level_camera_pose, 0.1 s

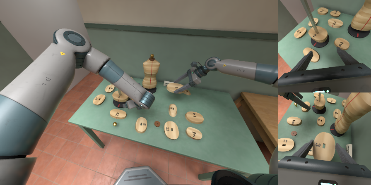R 277 481 537, -55 81 18, 22 -7 97, 98. L -54 539 429, -33 77 55, 89 5 46, 106. Base. Camera 667, 0 71 70, 100 0 0
R569620384445581518522493597098 L486635357467577555589505546106 B500500500

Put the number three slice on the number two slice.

R552610385444581518522494597094 L494637346485575564598507516106
